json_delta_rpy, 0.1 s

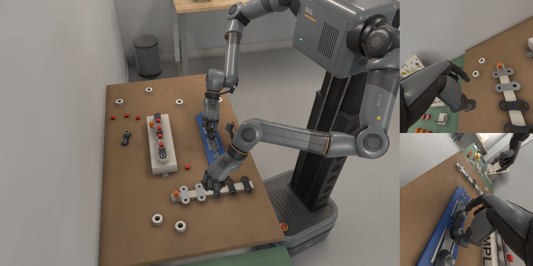R 477 -146 56, 23 -7 -97, 38 92 2, 41, tips 17 7 124, 27 85 125, 6 45 64, -14 43 56. L 622 200 155, 0 0 -100, -99 -17 0, 30, tips 17 -14 124, 26 -78 125, 6 -44 75, -13 -40 67. Base. Camera 938 768 1012, -30 -66 -69, -90 43 -2

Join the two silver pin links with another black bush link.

{"right": {"position": {"x": -0.1, "y": 0.1, "z": -4.1}, "grip": 0.27}}
